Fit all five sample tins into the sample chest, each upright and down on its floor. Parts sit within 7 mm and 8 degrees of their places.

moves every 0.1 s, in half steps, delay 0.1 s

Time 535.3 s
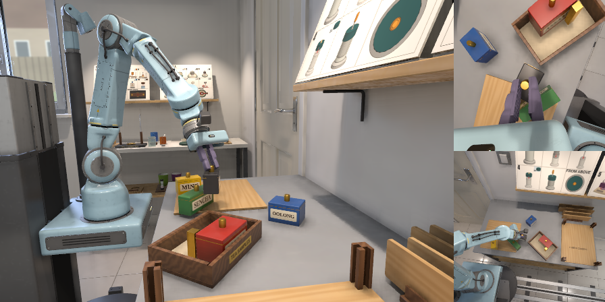C509 R483537418531584455417501445013e416442476

R464498397500532500500
R464500397500530500500
R465502399498530500500
R464500403498530500500
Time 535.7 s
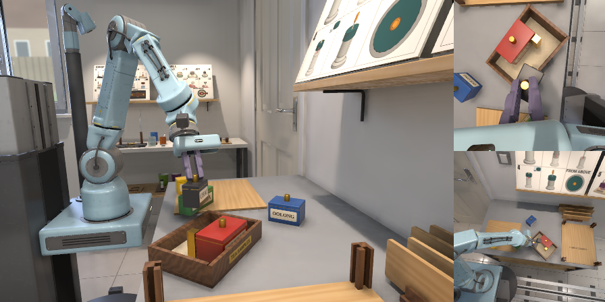C509 R476537395519584448406500466013e424444470

R467502411500528500500
R475508430500518500500
R484514452500508500500
R492510479
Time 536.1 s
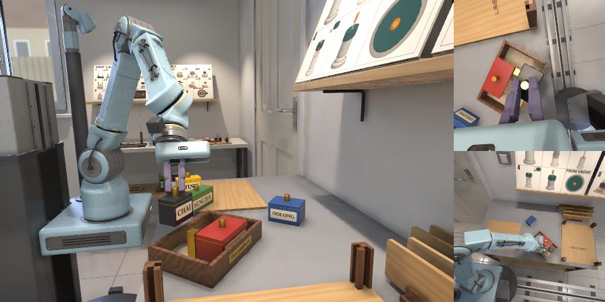C509 R469538376508584446401500485013e431448461

hold
hold
hold
R502500500
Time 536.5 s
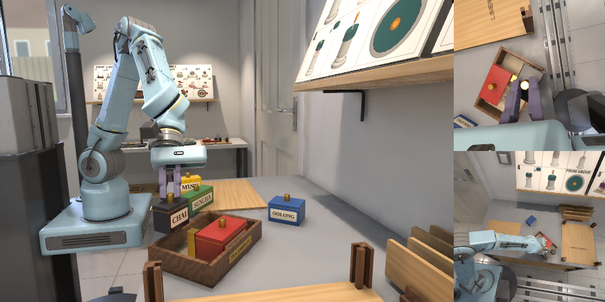C509 R468539374508584446401500486013e432449459

R504504501
R504508501500502500500
R502510502
R500510502
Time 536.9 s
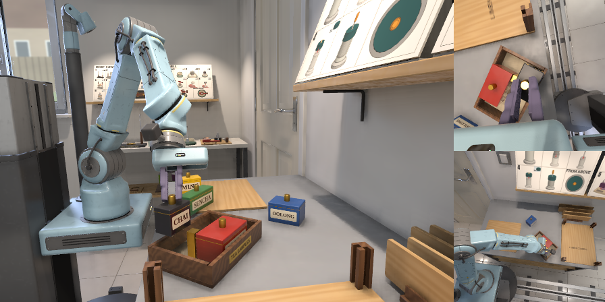C509 R469540374507584446401500486013e433449459

R500510500
R502510500
R502510500
R502510500
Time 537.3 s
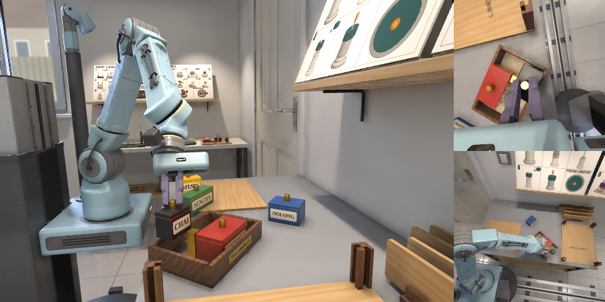C509 R469543374507584446401500487013e435450458

R502510498
R502512498
R502512500
R500510500
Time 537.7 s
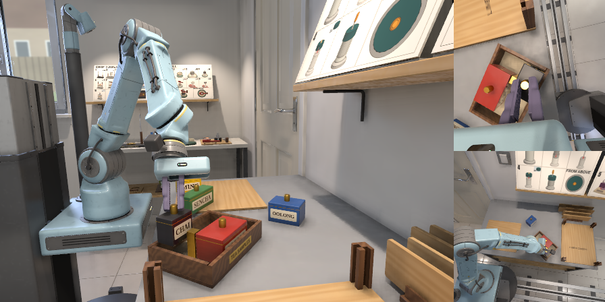C509 R469545373507584446401500486013e437451458

R500510500
R498510500
R498512500
R498510498
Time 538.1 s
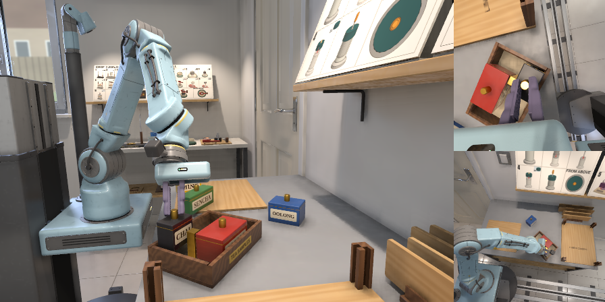C509 R469547374507584446401500487013e438452457

R500510498
R500510498
R500512500
R498512500
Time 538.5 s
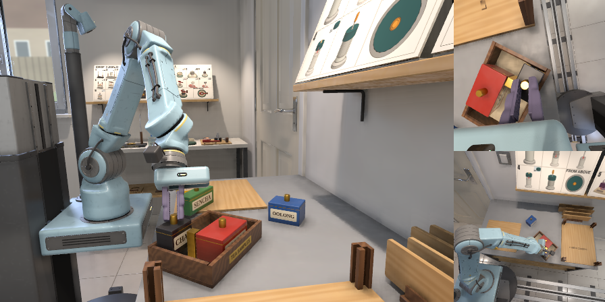C509 R469550373507584446401500487013e440453456

R498510500
R500510500
R500512500
R500512500
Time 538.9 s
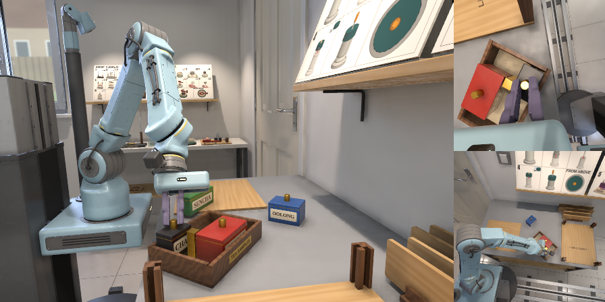C509 R469552373507584445401500487013e441454455

R500510500
R500510500
R500500500
hold
hold
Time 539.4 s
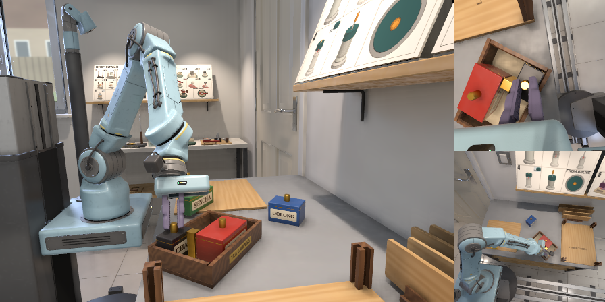C509 R469554373507583445401500486013e443454455

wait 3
R498500500500500500514
R496500501500500500517
R498498498
R498494498502500500512
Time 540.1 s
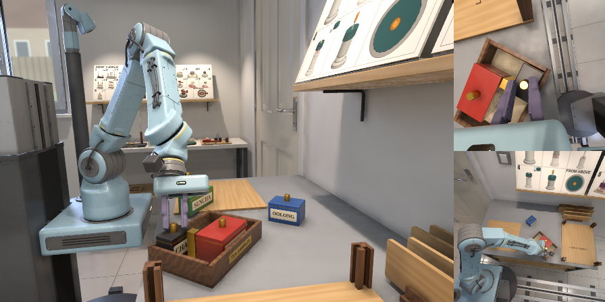C509 R468553373507583445401500486030e442454455

R496476501
R499460504500498500500
R526460517498490500500
R551470530498480500500
